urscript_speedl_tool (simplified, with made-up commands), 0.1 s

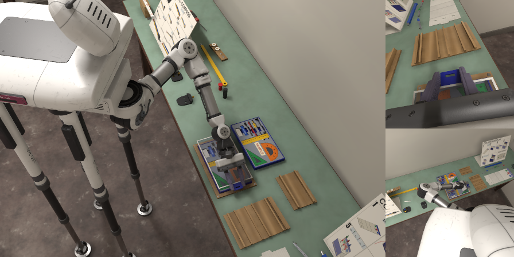R 162 1362 799, 29 57 -77, -94 0 -35, 40. Base. Camera 2186, -1 78 63, 100 1 0

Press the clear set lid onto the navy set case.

speedl(in_tool([0.008, -0.001, 0.027, 0.00, 0.00, 0.00]), a=5)
rq_move(186)
set_base([0.000, 0.000, 0.00])
